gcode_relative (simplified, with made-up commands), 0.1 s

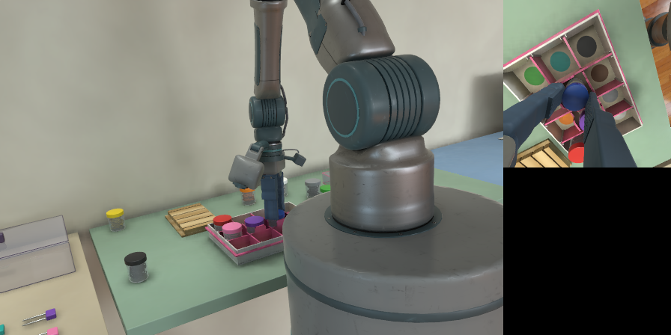R 437 -52 63, -7 9 -99, -64 76 11, 39. Base. Camera -435 483 482, 84 -47 -28, -51 -85 -10

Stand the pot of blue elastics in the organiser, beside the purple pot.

G91 G1 X-0.2 Y-0.2 Z-0.3 A0.3 B0.0 C0.1 S52.9
